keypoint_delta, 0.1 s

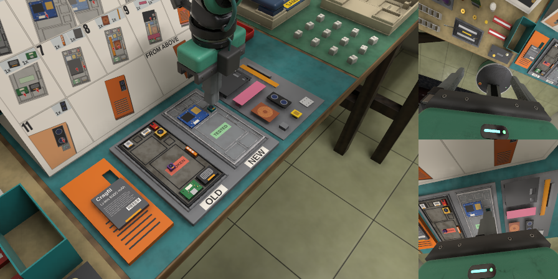R 7 418 452, 0 100 0, 68 0 73, 0. L -195 233 47, 0 100 0, 49 0 87, 110. Camera 467, 1 77 64, 100 -1 0

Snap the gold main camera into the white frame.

R488500491486500485513500515 L500500500500500500500500500
